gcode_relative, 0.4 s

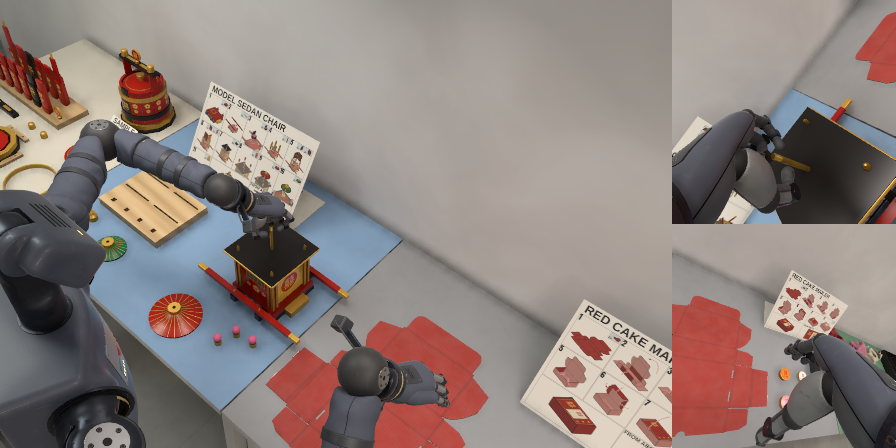R 540 -300 372, 0 0 -100, 100 0 0, 96, tips 15 -12 123, 21 106 124, 4 106 125, -13 107 122, -28 104 102. L 536 273 220, 5 5 -100, -100 -4 -5, 13, tips 18 -26 107, 18 -65 108, 7 -43 69, -10 -42 59, -22 -40 54. Camera 160 -680 1353, 34 59 -73, 89 -45 6

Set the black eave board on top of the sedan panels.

T2 G91 G1 X-0.5 Y-0.3 Z29.7 A0.0 B0.0 C0.0 S11.1
T2 M100 (index) -0.7 0.6 -1.0
T2 M100 (middle) -0.3 -0.8 4.8
T2 M100 (ring) 0.3 1.6 5.3
T2 M100 (little) 0.8 1.5 5.0
